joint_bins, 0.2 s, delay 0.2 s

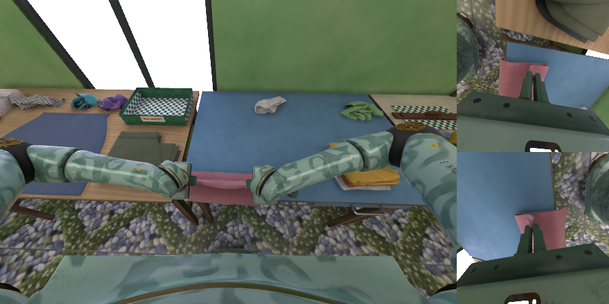R joints 78 29 -113 126 66 -100 52, 365 -101 840, 39 -2 -92, -92 3 -39, 5. L joints 73 41 -108 127 59 -94 35, 382 147 840, 40 -1 -91, 91 -3 40, 5. Torso joints 344. Base. Head 0 54. Camera 137 0 1370, 58 0 -81, 0 -100 0

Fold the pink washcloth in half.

122 126 125 126 121 125 133 16 123 128 125 128 119 126 132 15 128 128 128 128 128 128
